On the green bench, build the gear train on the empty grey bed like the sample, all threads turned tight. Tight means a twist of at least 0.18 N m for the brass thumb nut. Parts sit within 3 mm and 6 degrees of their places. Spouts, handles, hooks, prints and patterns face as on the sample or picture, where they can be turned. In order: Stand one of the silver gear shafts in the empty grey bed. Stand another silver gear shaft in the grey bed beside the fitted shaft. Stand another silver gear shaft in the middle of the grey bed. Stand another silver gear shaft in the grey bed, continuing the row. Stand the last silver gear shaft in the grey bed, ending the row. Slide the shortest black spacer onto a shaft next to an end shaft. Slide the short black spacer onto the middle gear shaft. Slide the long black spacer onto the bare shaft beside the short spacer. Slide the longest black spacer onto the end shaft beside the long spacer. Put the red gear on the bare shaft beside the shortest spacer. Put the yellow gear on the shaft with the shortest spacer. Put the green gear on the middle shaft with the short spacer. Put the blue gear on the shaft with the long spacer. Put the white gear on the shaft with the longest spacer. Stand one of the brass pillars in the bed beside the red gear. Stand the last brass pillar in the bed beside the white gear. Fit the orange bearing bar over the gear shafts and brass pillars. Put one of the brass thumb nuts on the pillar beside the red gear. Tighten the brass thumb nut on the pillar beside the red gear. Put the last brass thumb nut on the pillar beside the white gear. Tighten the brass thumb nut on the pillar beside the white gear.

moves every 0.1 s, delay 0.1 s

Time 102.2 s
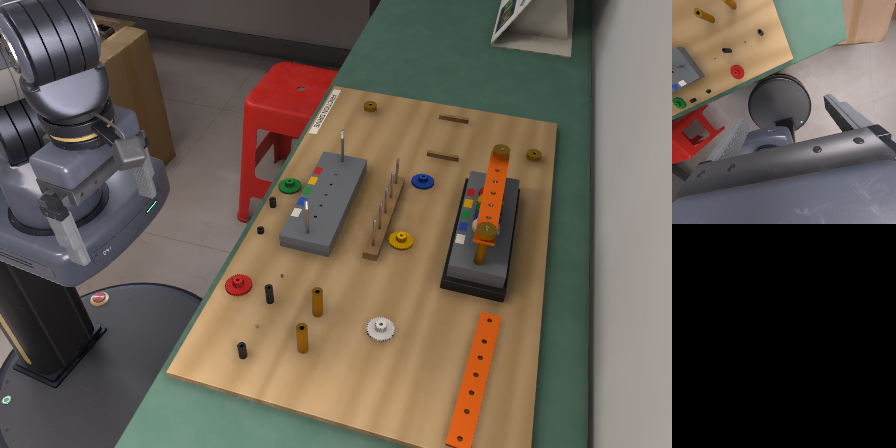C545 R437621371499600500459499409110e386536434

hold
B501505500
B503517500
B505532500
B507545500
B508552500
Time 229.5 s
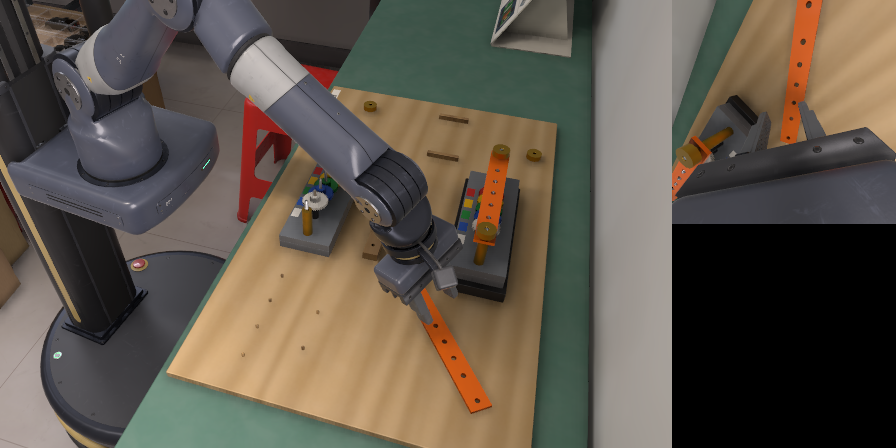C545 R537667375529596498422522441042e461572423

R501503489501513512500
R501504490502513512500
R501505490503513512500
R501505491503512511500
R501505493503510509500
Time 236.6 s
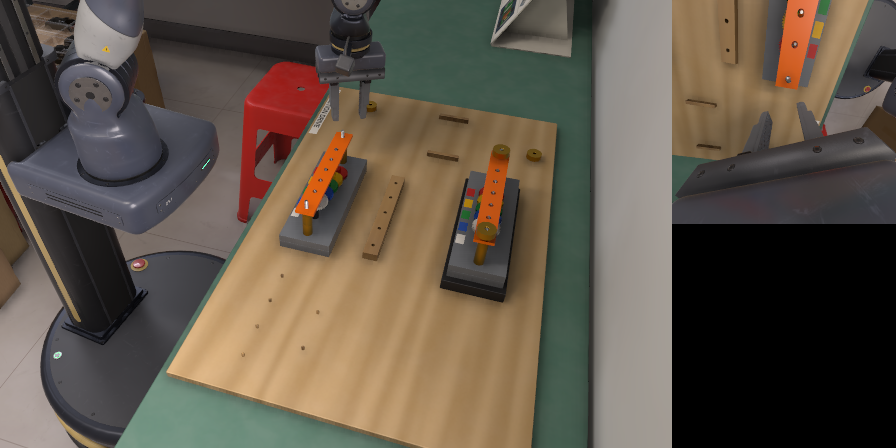C545 R509654477499600499403499477038e441545471

R512517543501482500500
R512517543501482500500
R512516543501483499500
R512517544501483499500
R512517542500483500500
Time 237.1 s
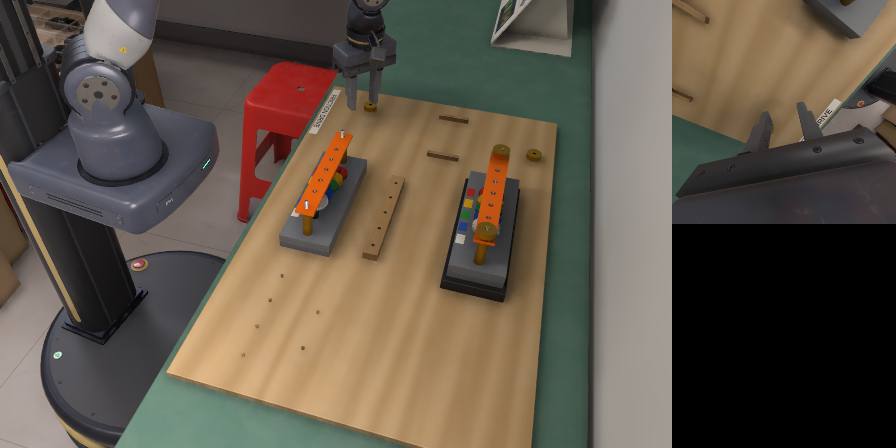C545 R516664502500600499416499446038e453552482

R510515535500486500500
R507511525501490500500
R503506512501494499500
hold
R499499500
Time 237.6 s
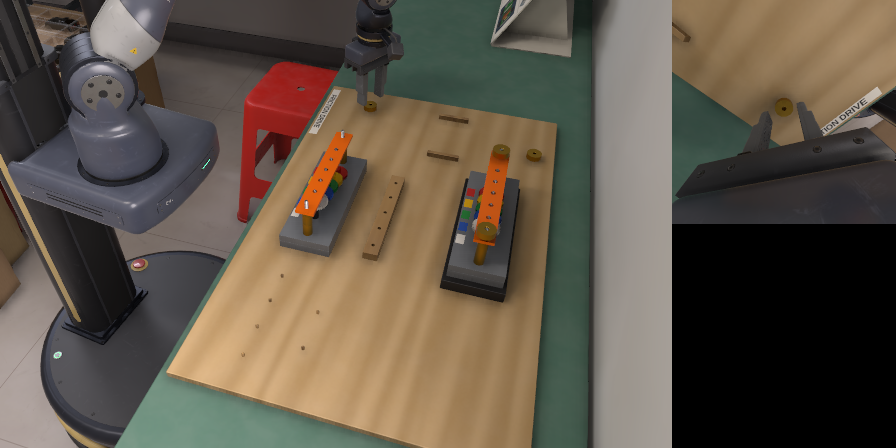C545 R520669513500600499426499432038e458557489

hold
R499500499
R500505498
R501510498
R501512499
R499510499
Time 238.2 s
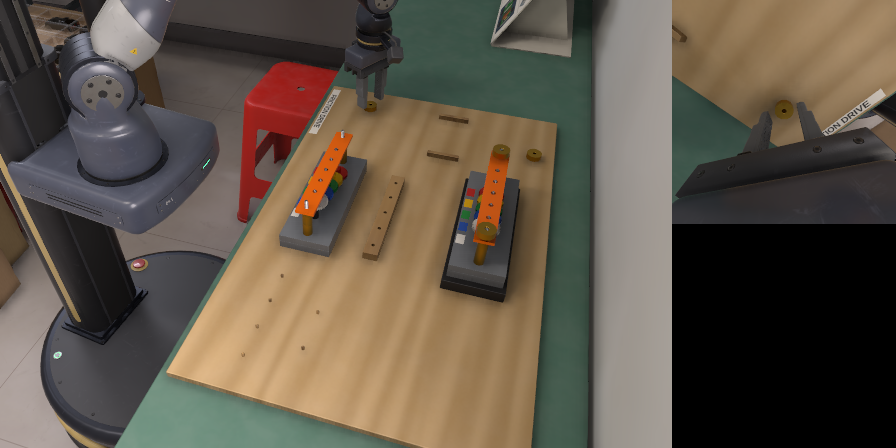C545 R520673513500600499426500432038e460559490

R499505499
hold
hold
R499499499500500500461
hold
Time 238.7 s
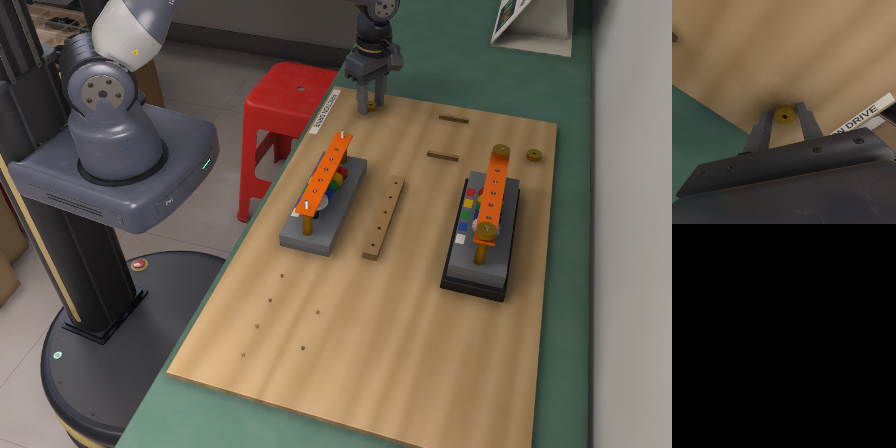C545 R520674513500600499426500432038e460560490

hold
hold
hold
hold
R499486499
R498473496500499500500
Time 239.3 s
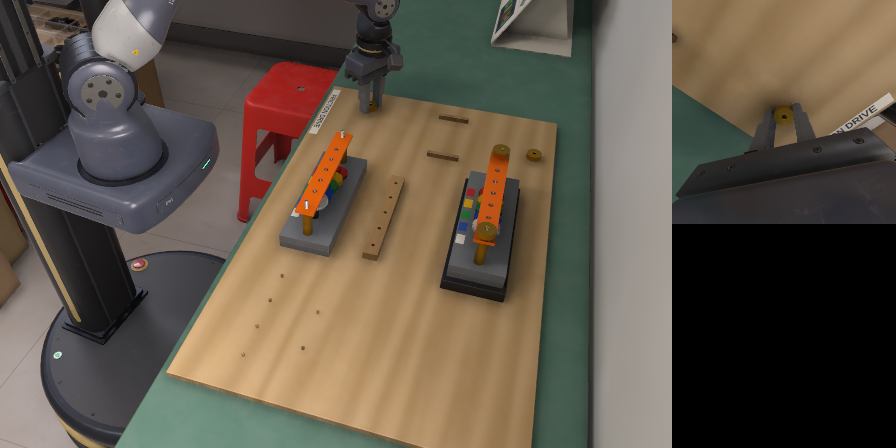C545 R520672513500600499426499432027e459559489

R494469484500494500500
R490471470500488500500
R487473459500484500500
R486476455500483500500
R486477453500482500500
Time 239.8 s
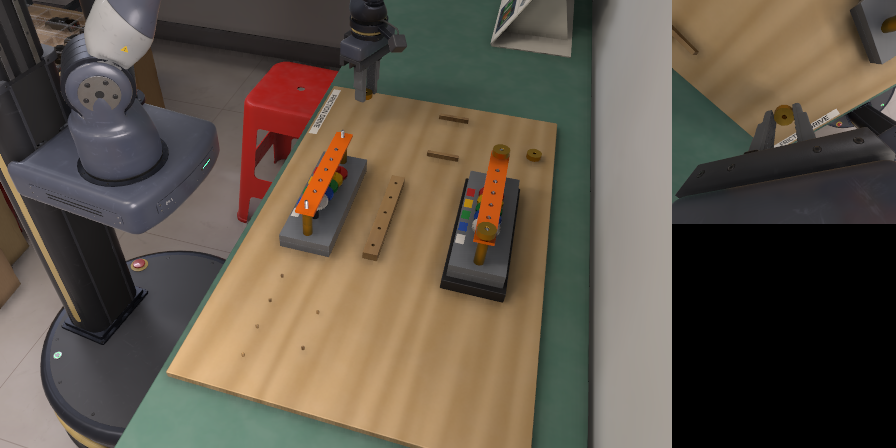C545 R515657496501600500443500418027e448549479

R485477453500482500500
R485478452499481500500
R485480453499481500500
R486483453499482501500
R487488457499484500500
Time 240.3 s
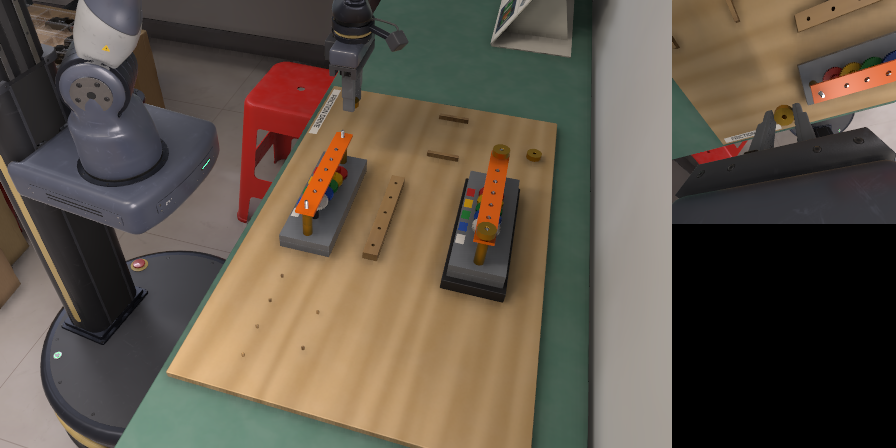C545 R507646471500600500474500403027e435542468

R490499469500488500500
R494508482500493500500
R498508492499497500500
hold
hold
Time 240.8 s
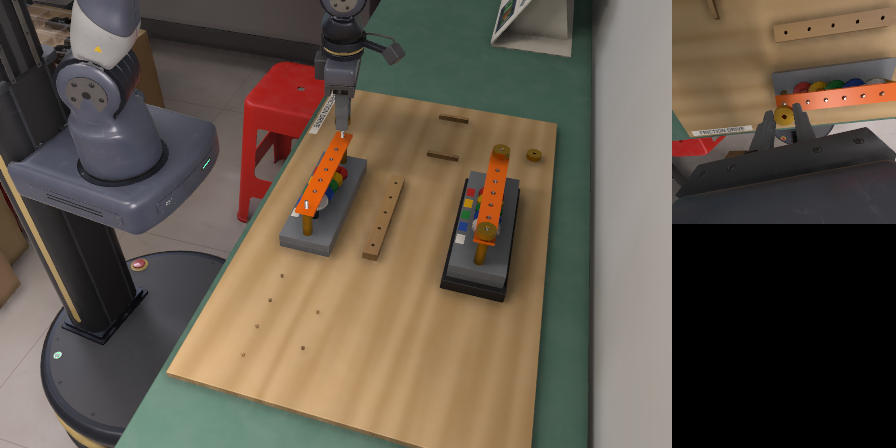C545 R504648462500600499487499401027e434541466

hold
R500503499
R500507499
R500508500
R500507500500496500500
R499504500500479500500
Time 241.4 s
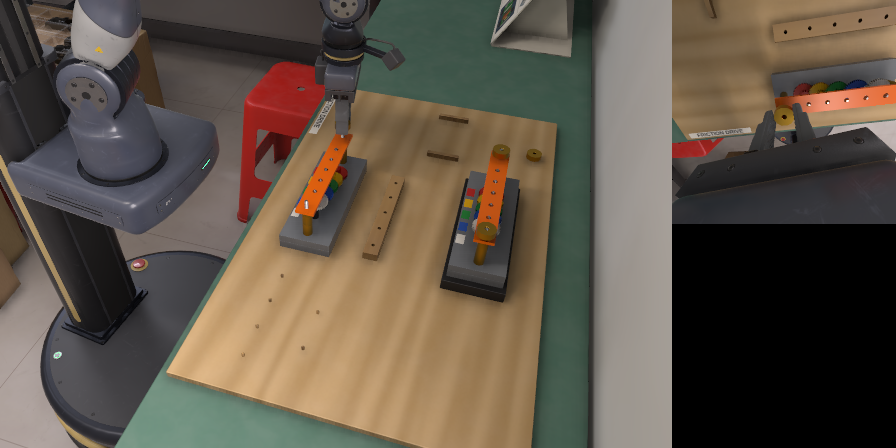C545 R505651462500600499489499401027e436542466

R499502500500461500500
R499500500500453500500
R500500500500452500500
R500500499500451500500
R499500499500451500500
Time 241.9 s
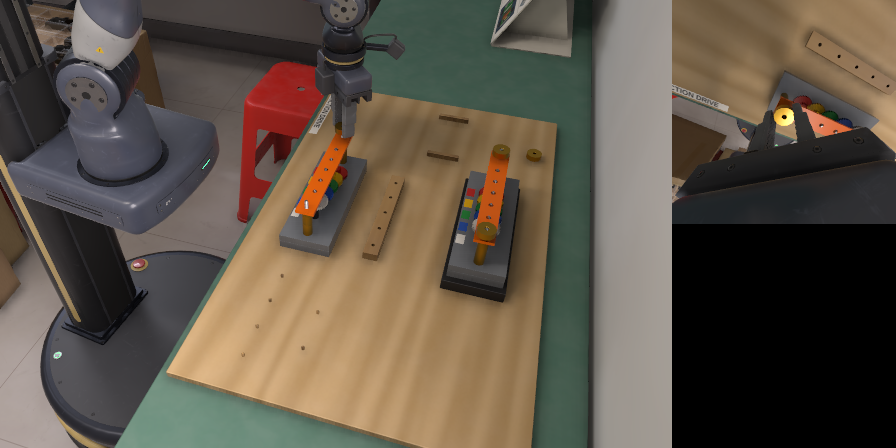C545 R505652462500600500566500425027e437542465

R499500499500451499500
R499500500500451499500
R499500500500451500500
R500500499500451500500
R500501499500451499500
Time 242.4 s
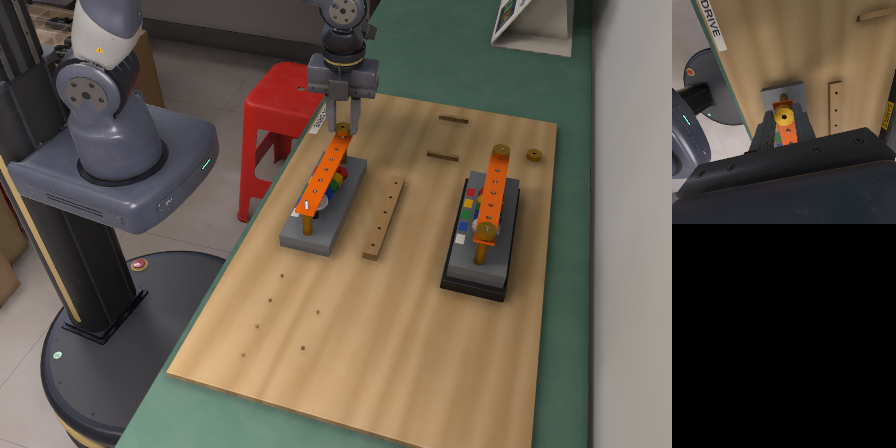C545 R504652462500600500600500498027e437542465

R500500499500451499500
R500500499500451499500
R500500499500451499500
R500500499500451499500
R500500499500454499500
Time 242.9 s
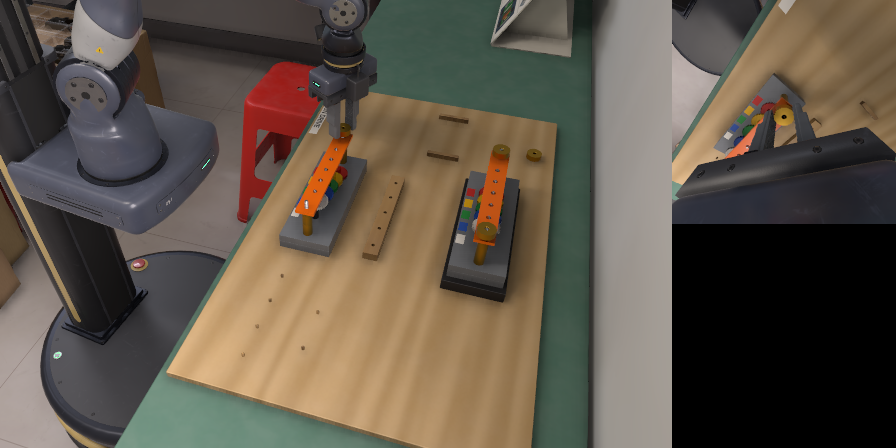C545 R504653462500600501554500584027e437543465

R500501499500472499500
R500501500500490499500
hold
hold
R501501500500523500500
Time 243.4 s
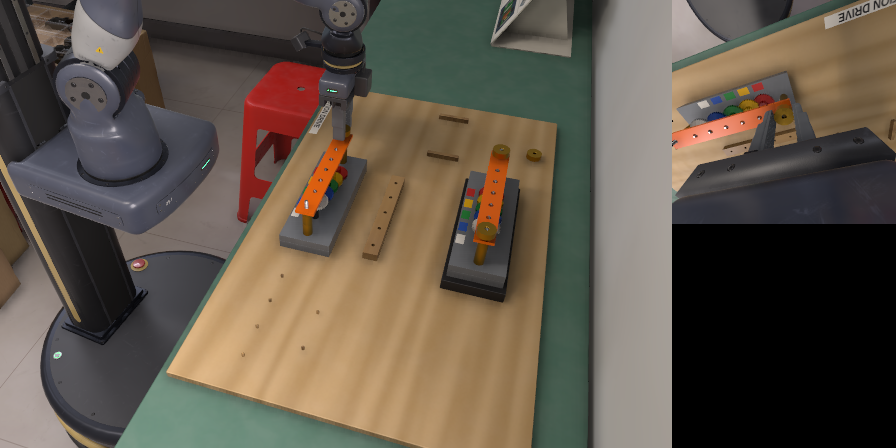C545 R504653462500600501531500595027e437543465

R501501500500546500500
R501501500500555500500
R501501500500556500500
R501501499500556500500
R501501499500556500500
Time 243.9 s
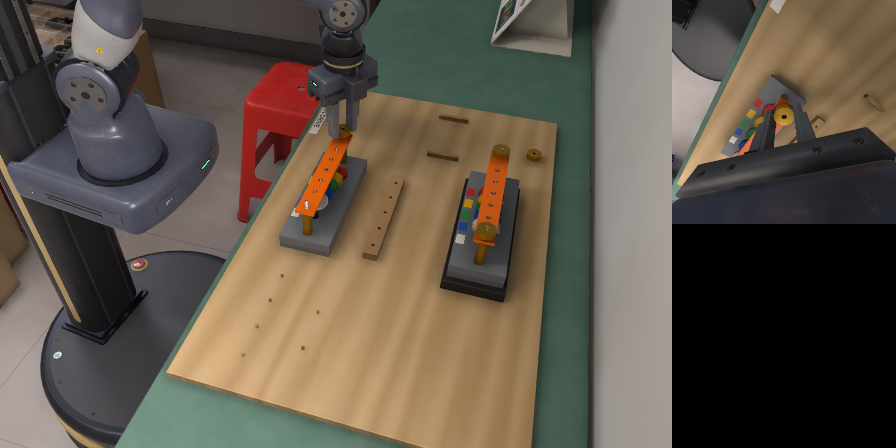C545 R504653462500600500591500541027e437543465

R501501499500556500500
R501501499500557500500
R500501499500556500500
R500501499500556500500
R500501499500556500500
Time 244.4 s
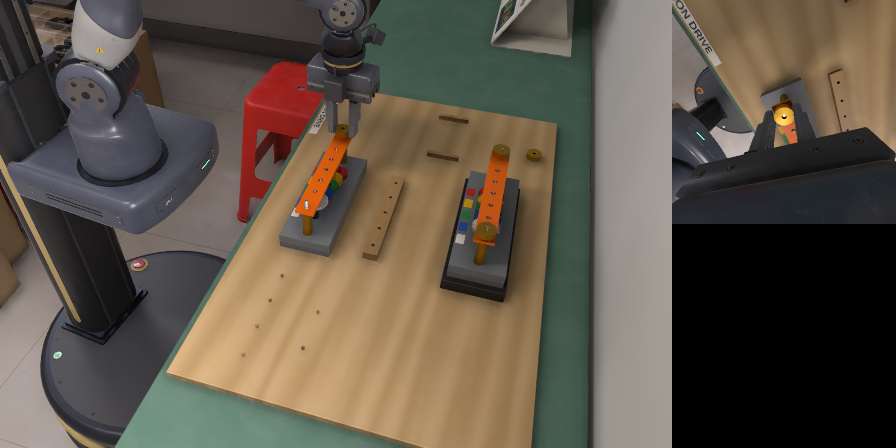C545 R504653462501600500582499443027e437543465

R500501499500556500500
R500501499500555500500
R500501499500557500500
R500501499501556500500
R500501499501555500500
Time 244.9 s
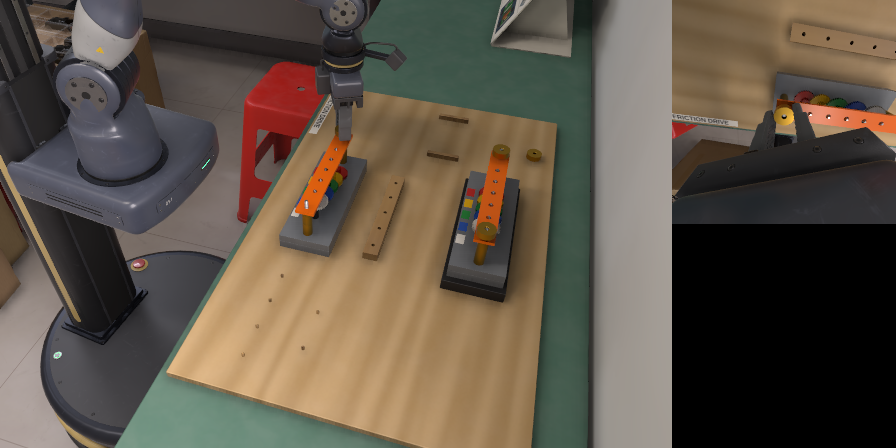C545 R505653462500600499493499400027e437543465

R500501499501557500500
R500501499500556500500
R500501500500556500500
R499501500501556500500
R499501500501556500500
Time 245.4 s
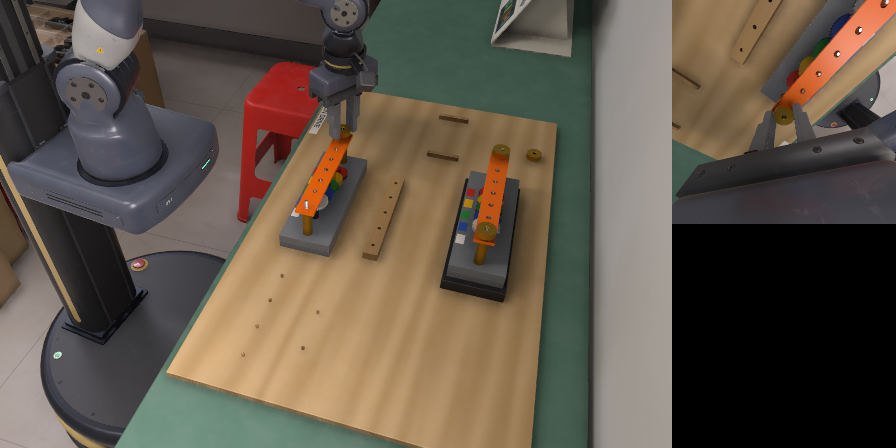C545 R504653461500600499411499454027e437543465

R500501500500557500500
R500501500500556500500
R500501500501556500500
R500501500501557500500
R500501500500556500500
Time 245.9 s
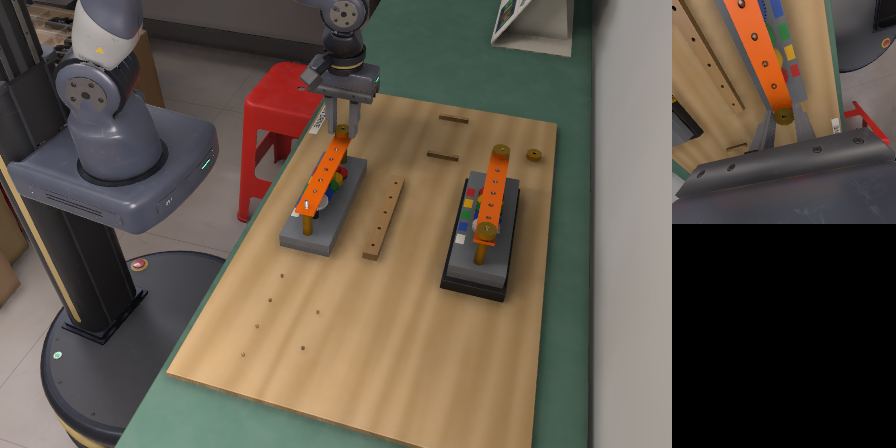C545 R504653462500600500421500561027e437543465

R500501500500556500500
R500501500500552500500
R500501500500533500500
R500501500501513500500
hold
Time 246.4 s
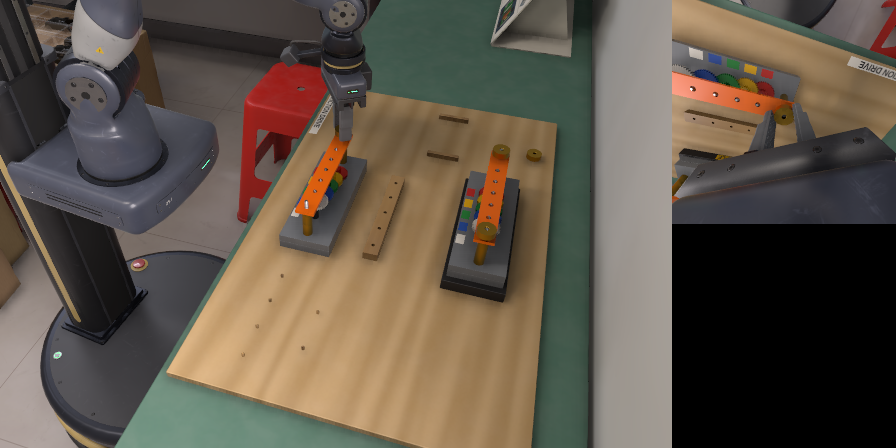C545 R504653462500600500478500597027e437543465

hold
R500500500500477500510
R501500500500454500508
R500499500500446500500
R499499499500445499500
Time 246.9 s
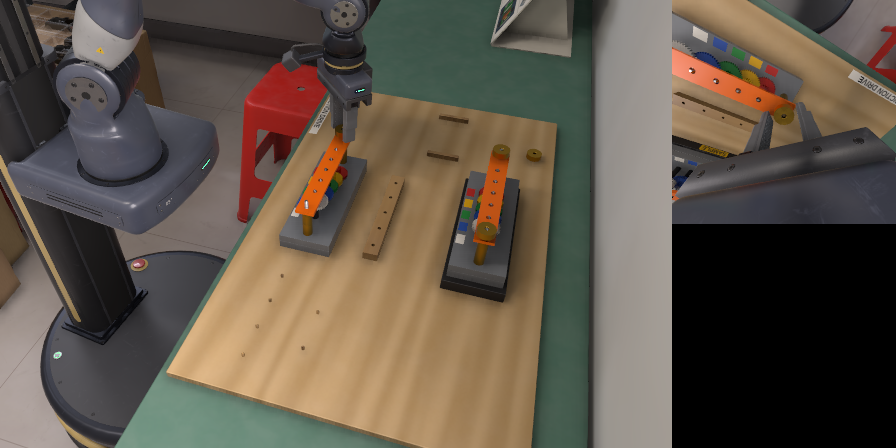C545 R505653462499600500439500580035e438543465

R499499499500445499500
R499499500500446500500
R499500500500444500500
R499500500500445500500
R499500499500445500500
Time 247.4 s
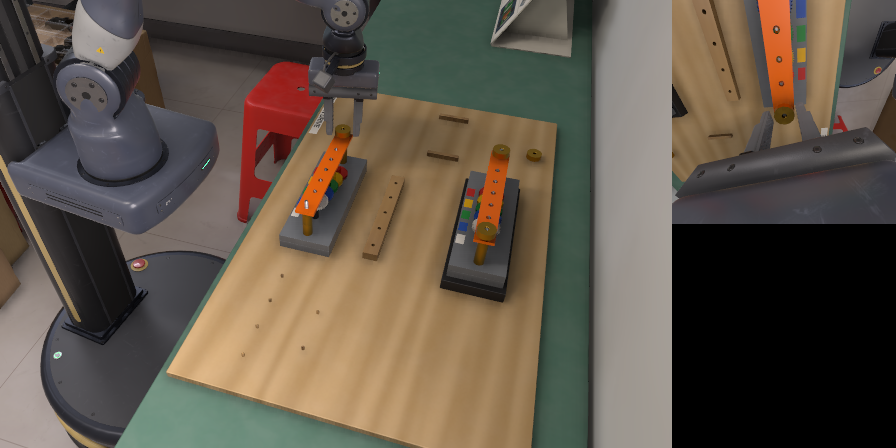C545 R504653462500600500401500489035e437543465

R500499499500444500500
R499499499500445500500
R499499500500444500500
R499500500500445500500
R500500500500445500500
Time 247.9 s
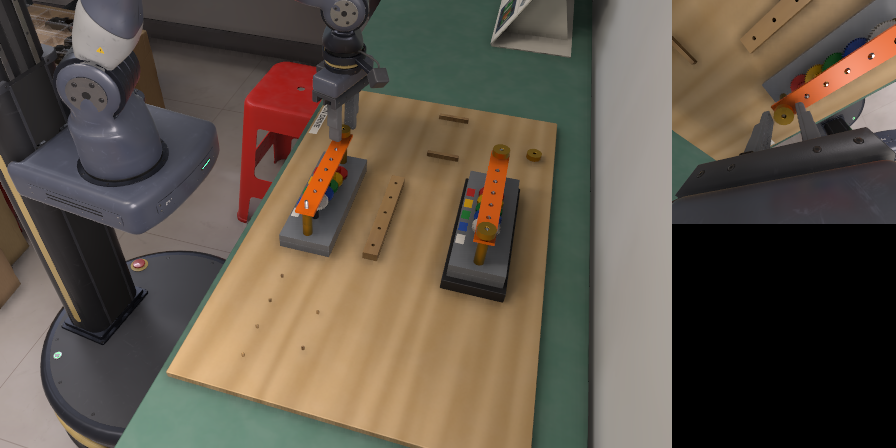C545 R504653462500600499459499409035e437543465

R500500500500444499500
R499499499500446499500
R499499499500446500500
R499500500500445500500
R499500500500444500500
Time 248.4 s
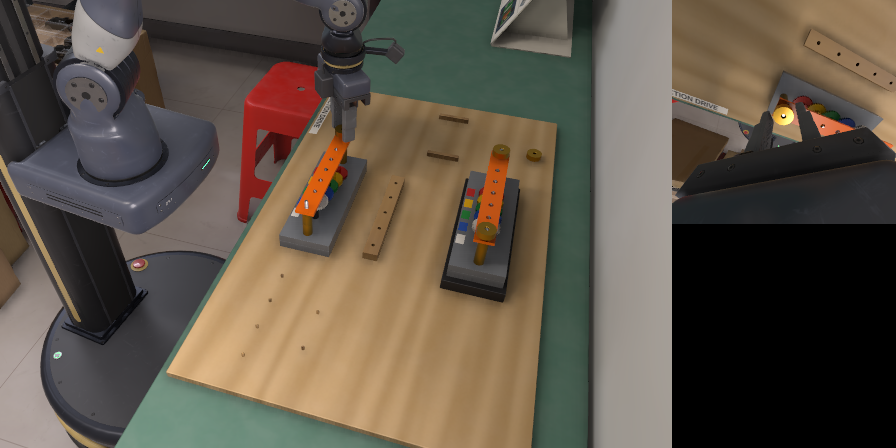C545 R505653462500600500558499419035e437543465

R499499499500444500500
R499499499500445500500
R499500500500445499465
R499500500500446499500
R499499499500452500500
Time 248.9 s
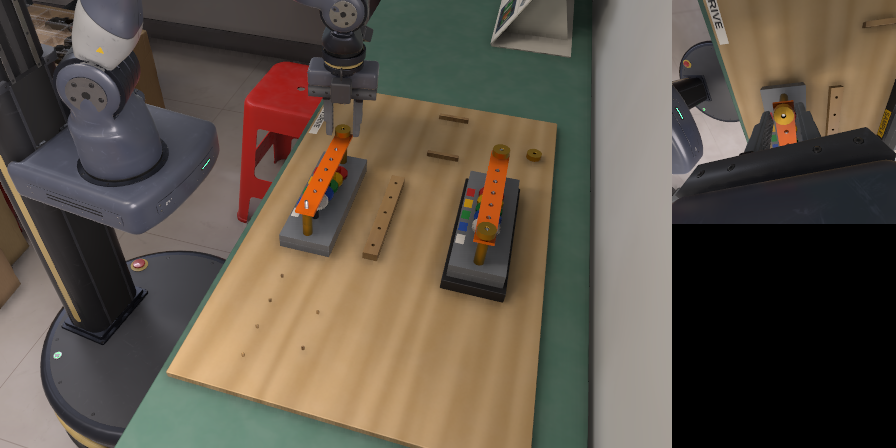C545 R504653462501600500600499509030e437543465

R500499499500490500500
R500499499500531500500
R500499499500552500500
R500499499500555500500
R500499499500555500500
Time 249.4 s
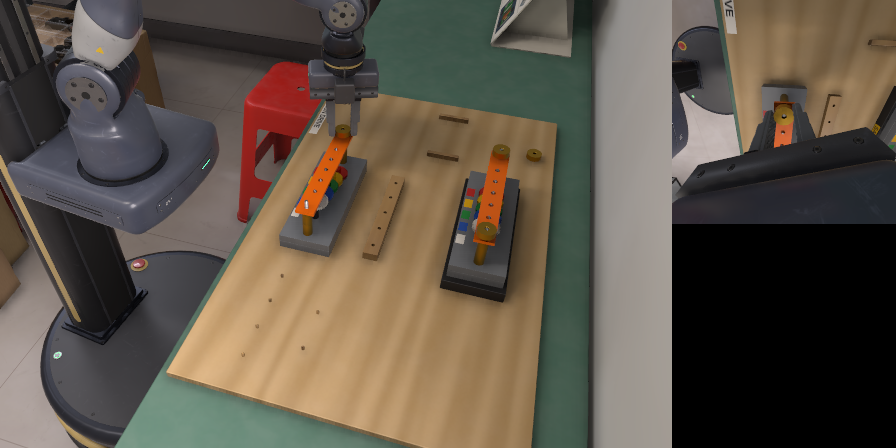C545 R504653462500600500599500484027e437543465

R500499499500556500500
R500500499500555501500
R500500499500555501500
R500499499500556500500
R500499499500556500500
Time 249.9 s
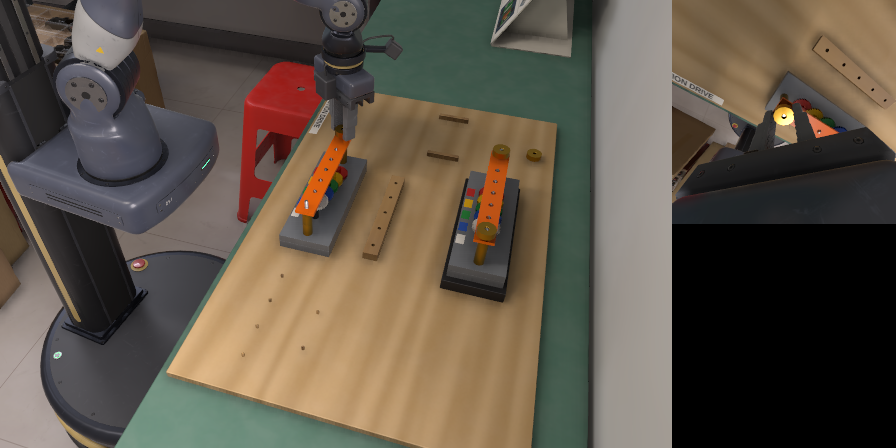C545 R504653462500600499526499403027e437543465

R499499499500555500500
R499499499500555500500
R499499499500556500500
R499499500500556500500
R499499500500554500500
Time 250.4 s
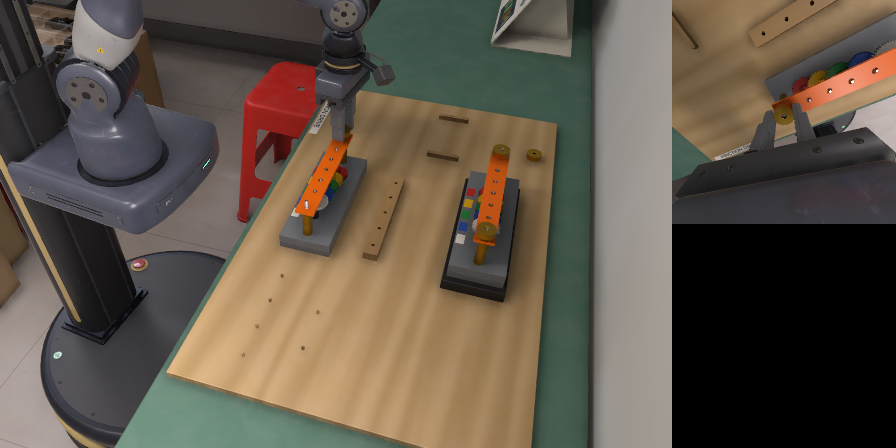C545 R504653462500600499438499422027e437543465

R499499500501555500500
R500499500501556500500
R500499500500555500500
R500499500500556500500
R500499500500555500500
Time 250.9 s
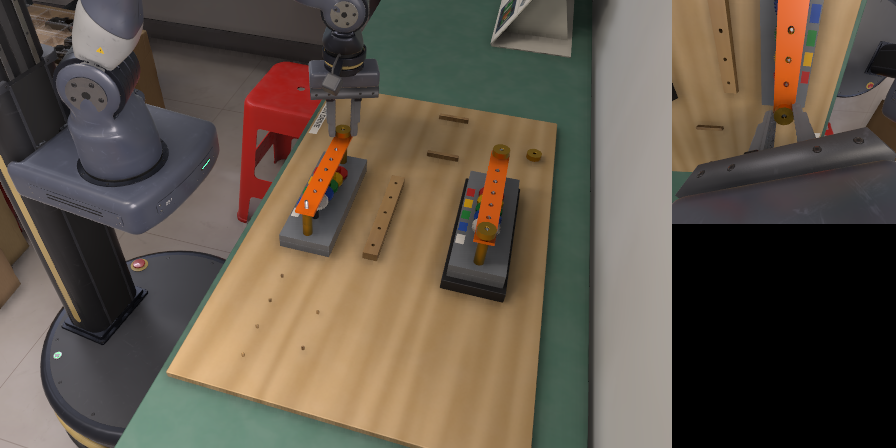C545 R504653462499600500401500514027e438543465

R500499500501555500500
R500499500501556500500
R500499500500555500500
R500499500500551500500
R500499500500533500500
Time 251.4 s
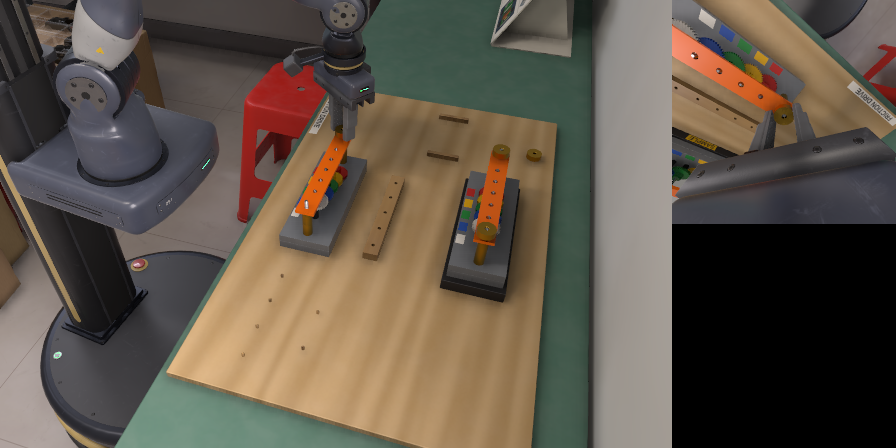C545 R504653462500600500469500595027e437543465

hold
hold
hold
R500499500500477500510
R500499500500454500508
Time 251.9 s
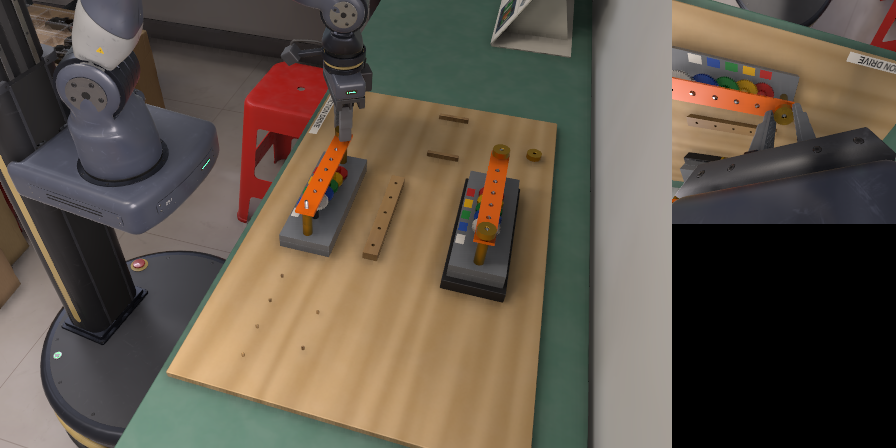C545 R504653462500600500466500594030e438543465

R499500500500445500500
R499500499500445499500
R499500499501444499500
R499499499500445500500
R499499499500445500500
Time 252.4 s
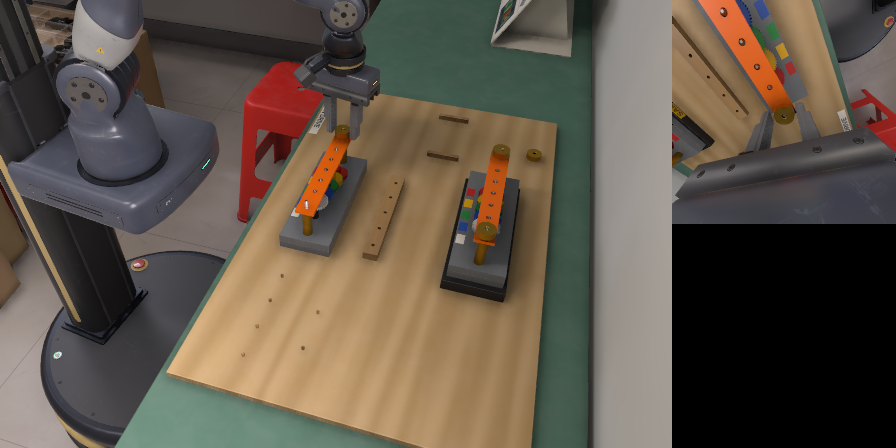C545 R504654462500600500404500529035e438543465

R499499500500445500500
R500500500500445500500
R500500500500445500500
R499500499500445499500
R499499499500444499500
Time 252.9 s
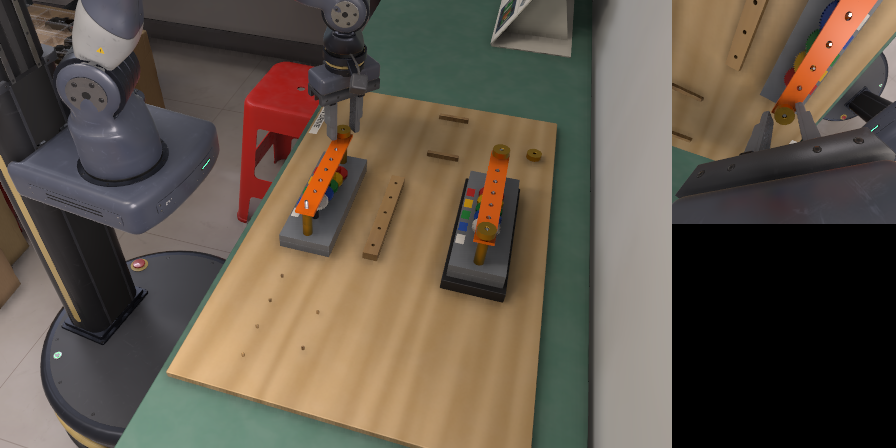C545 R505654462499600500426499433035e438543465

R499499500500445500500
R499499500500445500500
R499500500500445500500
R499500499500445499500
R500500499500445499500
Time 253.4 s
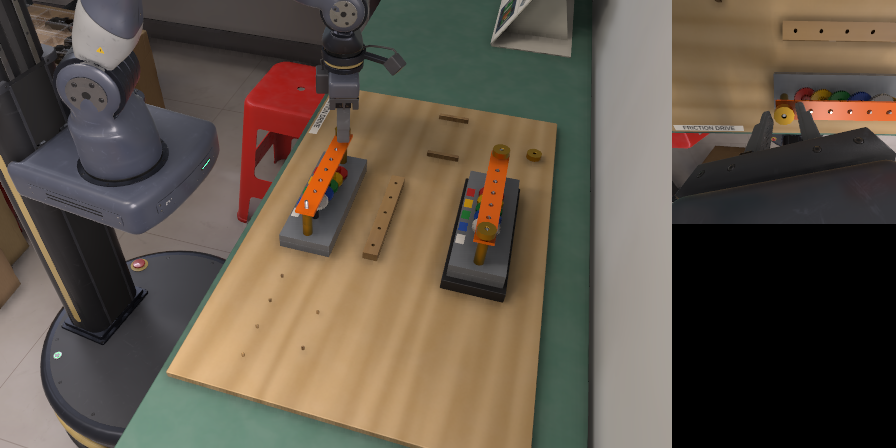C545 R504654462500600500520500402035e437543465

R499499499500445500500
R499499500499446500500
R499499500500445499500
R499500500500444500500
R500500499500445500465
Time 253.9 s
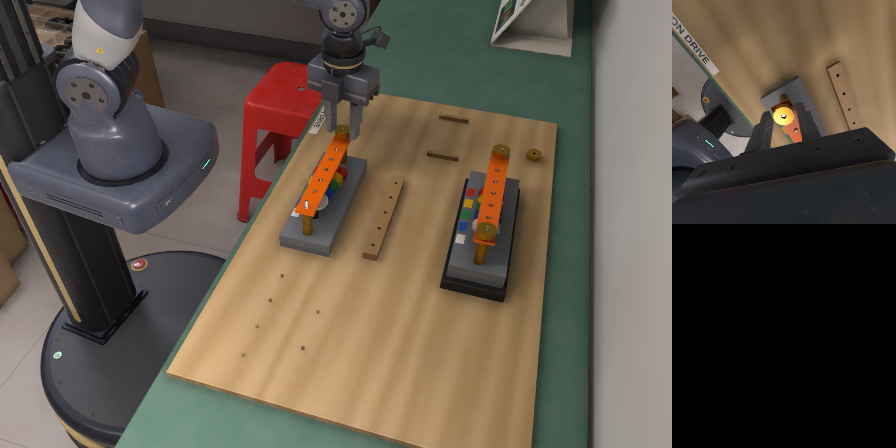C545 R504653462501600500595499468035e437543465

R500500500500445499500
R499499500500453499500
R500499499500491500500
R500499499500531500500
R500499499500551500500
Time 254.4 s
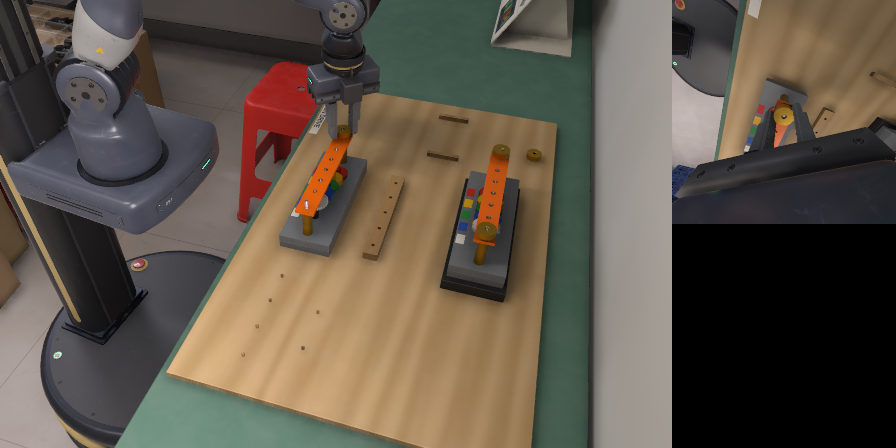C545 R504654462500600501597500524027e437543465

R500499499500556500500
R500499499500556500500
R500499499500555500500
R500499499500555500500
R500499499500555501500
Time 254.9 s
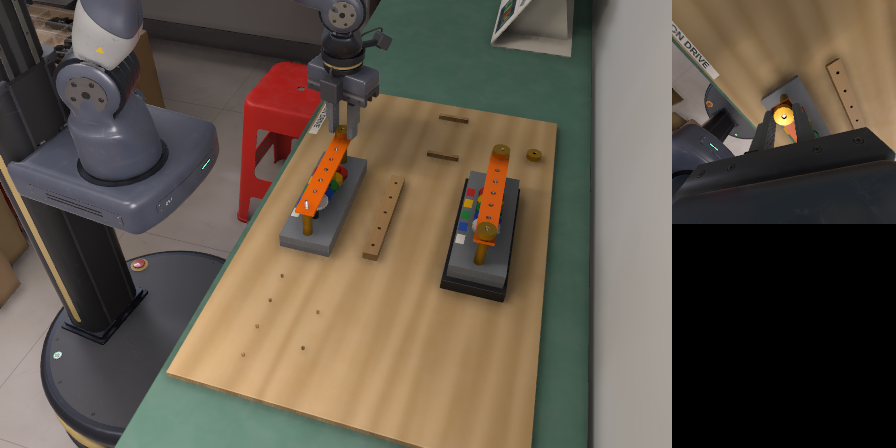C545 R504654462501600500570499429027e437543465

R499499499500555501500
R499499499500556500500
R499499499500555500500
R499499499500555500500
R499499500500556500500
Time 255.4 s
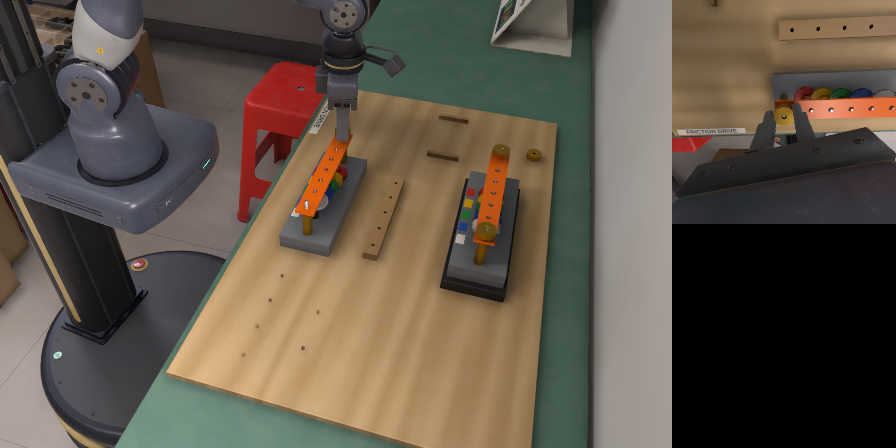C545 R504654462500600499475499403027e438543465

R499499500500556500500
R499499500500555500500
R499499500500555500500
R499499500501554500500
R499499500501555500500
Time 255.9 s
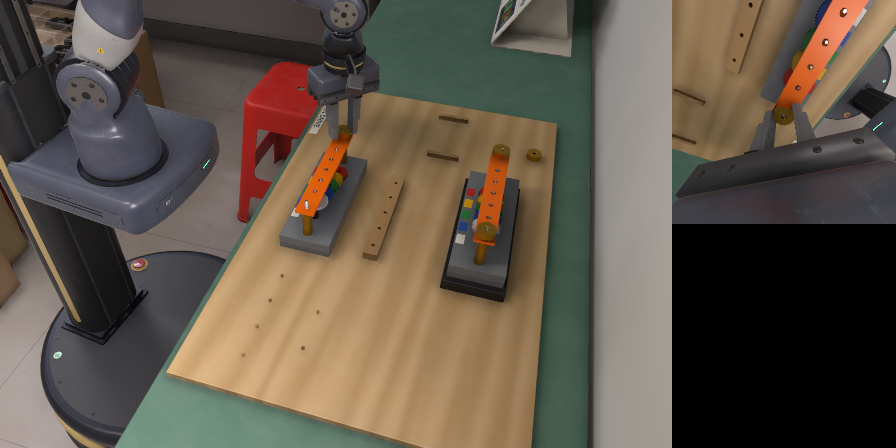C545 R504654462500600500401500483027e438543465

R500499500500555501500
R500499500500555501500
R500499500500556500500
R500499500501555500500
R500499500501555500500
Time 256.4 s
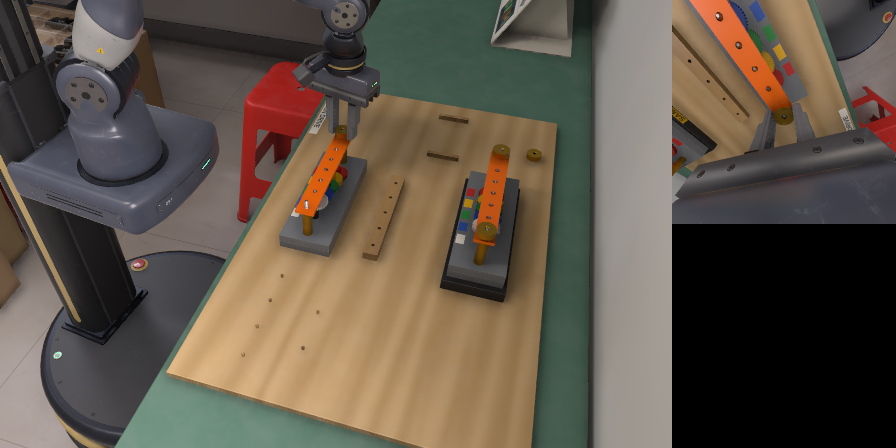C545 R504654462499600500428499569027e438543465

R500499500500551500500
R500499500500533500500
hold
hold
hold
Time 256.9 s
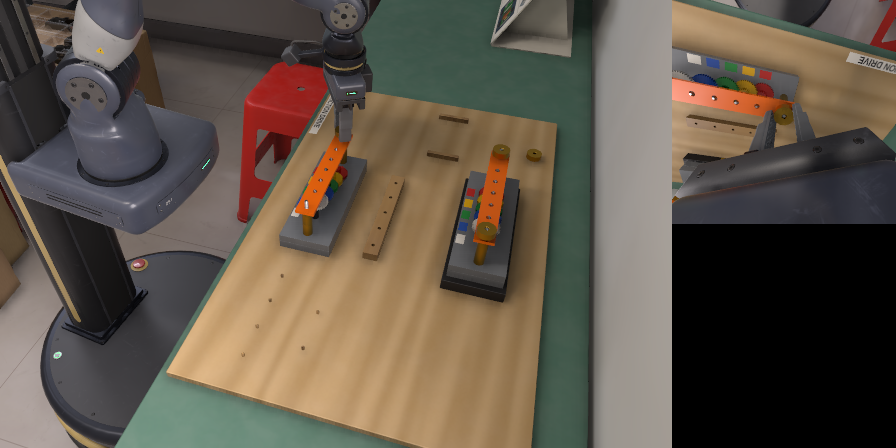C545 R504654462499600500479499598027e438543465

R500499500500477499510
R500499500500454499508
R499499499500445500500
R499500499500445500500
R499500499500445499500
